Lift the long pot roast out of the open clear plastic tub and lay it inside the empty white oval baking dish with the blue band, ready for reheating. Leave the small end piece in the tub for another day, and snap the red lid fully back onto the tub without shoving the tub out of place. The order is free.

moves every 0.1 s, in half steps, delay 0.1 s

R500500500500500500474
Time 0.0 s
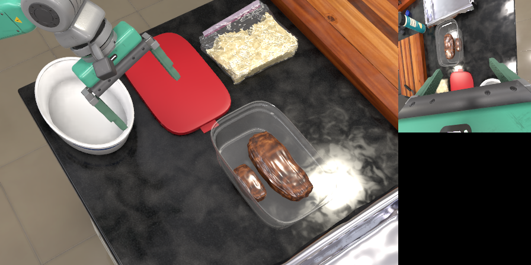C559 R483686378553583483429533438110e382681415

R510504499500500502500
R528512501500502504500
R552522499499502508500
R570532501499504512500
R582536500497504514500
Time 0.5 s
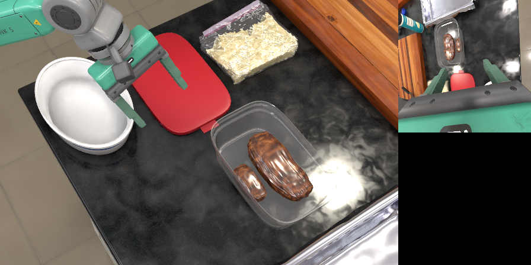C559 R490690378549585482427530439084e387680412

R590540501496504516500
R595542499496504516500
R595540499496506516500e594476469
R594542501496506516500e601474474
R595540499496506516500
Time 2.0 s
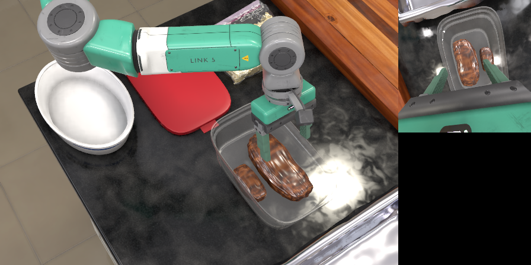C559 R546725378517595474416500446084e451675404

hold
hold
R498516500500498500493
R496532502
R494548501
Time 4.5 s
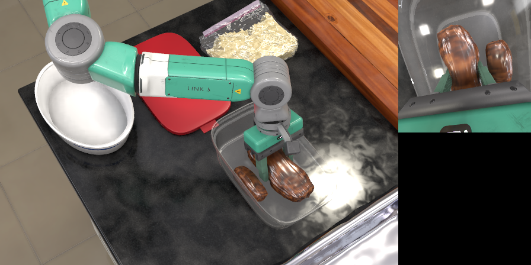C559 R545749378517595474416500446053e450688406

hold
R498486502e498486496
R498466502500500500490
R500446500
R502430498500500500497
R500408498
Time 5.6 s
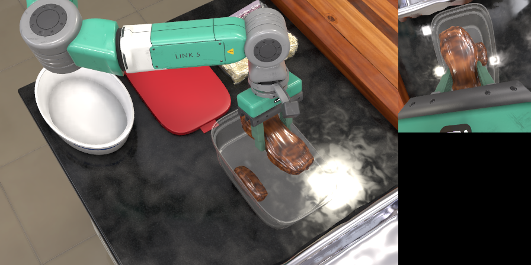C559 R538720381517595474417500445050e444674402

R392496539506496503500
R390502539506498505500
R392502539506498505500
R392504537506496505500
R392504539e398508520
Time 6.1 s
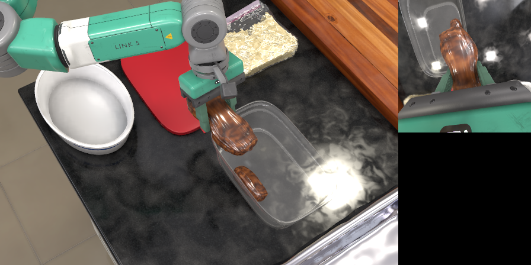C559 R511719390515596479418500443050e419676401

R392502539506496505500
R390502539
R390502539506496505500
R388504539506496503500
R390502539506498503500
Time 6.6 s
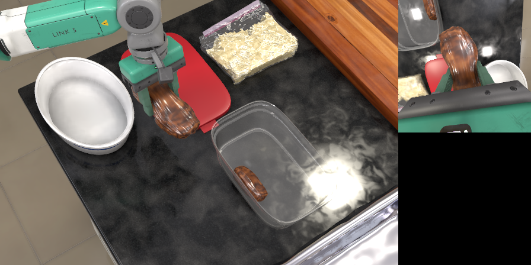C559 R484720399513597482420500440050e394679408

R392502539506498505500
R392502539506496505500e402502573
R392504539506496505500e401502583
R394510538e406506593
R410522533504498502500
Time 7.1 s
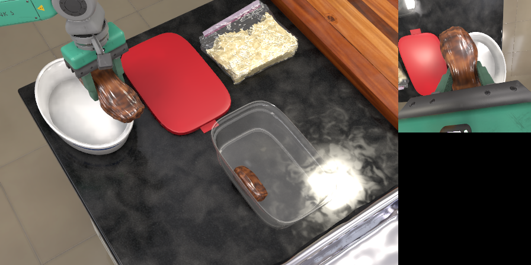C559 R456720409511598486422500438050e368681425

R431532525504498502500
R458536514
R481534506
R496520502
hold
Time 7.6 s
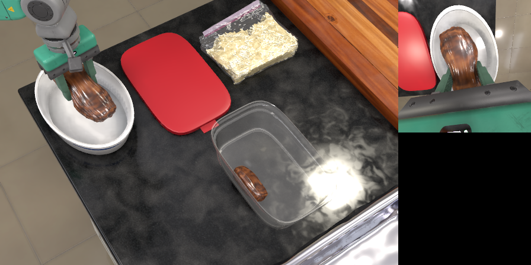C559 R444729413510599488422500437050e356685442

hold
hold
R500520496498498498500
R503542494496498496500
R503558494494500495500
R502562496494500495500
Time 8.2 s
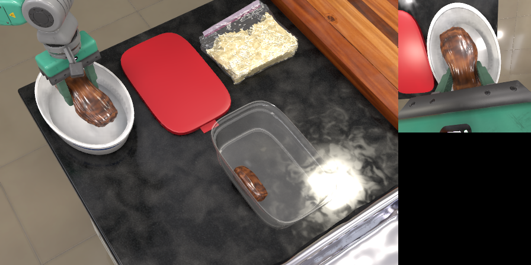C559 R444733412511598487423500436050e355688444

R500554498494500495500
R498540500
R500528500
R500522500
R500512500
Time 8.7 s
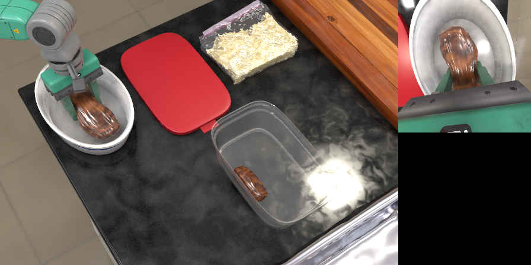C559 R444746412514598484423500436050e354694450

R500506500500500500538
R500502500
hold
hold
hold
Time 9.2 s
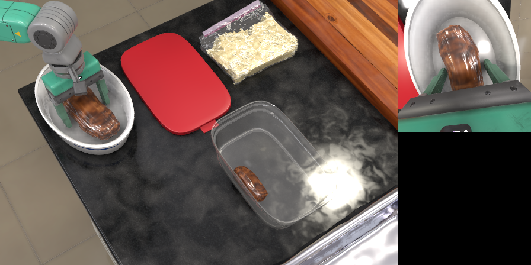C559 R444747412514598483423500436088e354695450

hold
R500478500
R500452500502500502500
R500424500506500505500
R508410499506500505466
R534412497504502502500
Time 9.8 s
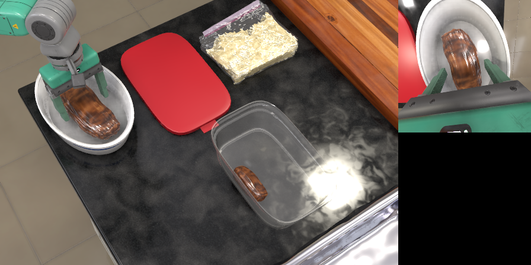C559 R444739412513598485423500437088e355691446

R565426494502504500500
R594454489500504498500
R610480489499504494500
R618494488499506494500
R618498488497506494500
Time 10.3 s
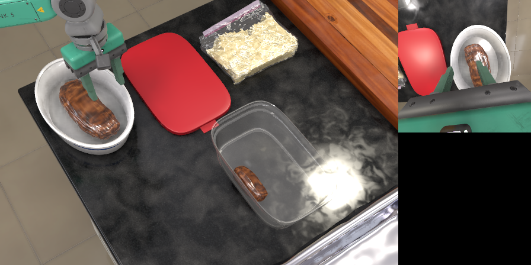C559 R461724411512598486421501439054e369684425

R618500488497506492500
R618500490495506491500
R616498487495504491500
R616498487495504493500
R608502487497506494500
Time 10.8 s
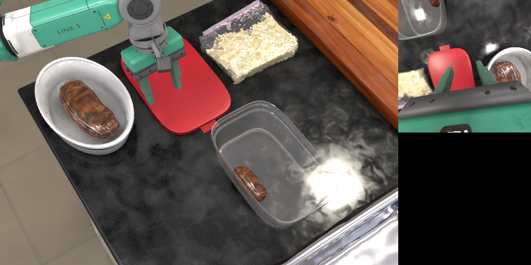C559 R490723408517597482418504443054e396685409

R596506489497504494500
R569516493497502494500
R539522496498502496500
R514518497
hold
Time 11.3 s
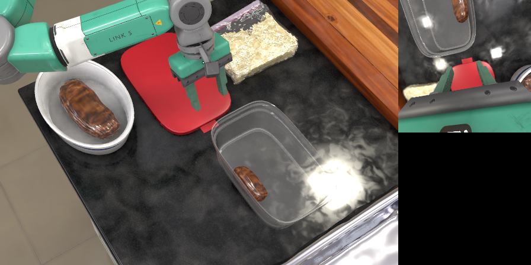C559 R511726406520596480417506445054e415686404

hold
hold
R500520498509500509500
R500542498518500518500
R502560498524500524500
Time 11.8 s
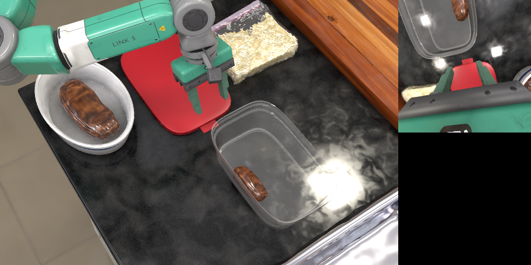C559 R511729406517597483416505446054e416687404

R502566500524500524500
R500570500520500520500
R500568500515500514500
R498558500
R500542500
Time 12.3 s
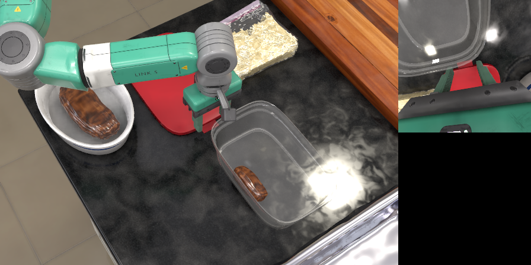C559 R511746405500600500416500446054e424692405

R500528500
R500520500
R502510500
R502508500500498500460
R502508500500498500460
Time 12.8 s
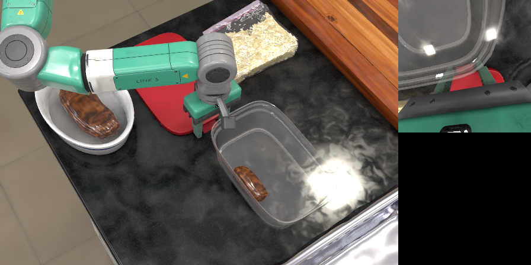C559 R511751405500600500416500446054e425694406

R500508500500500500460
R500508500500500500490
R500508500500500500490
R500508500500500500490
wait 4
R500490500
R500470500
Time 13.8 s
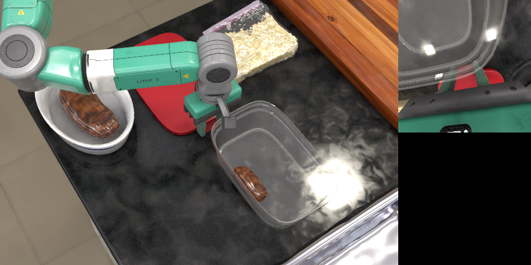C559 R511751405500600500416500446039e425694406

R500442500e503466488
R500424500500502500500
R500410498500516500500
R500404500502532500500e506442484
R500416500502548500500e504434484
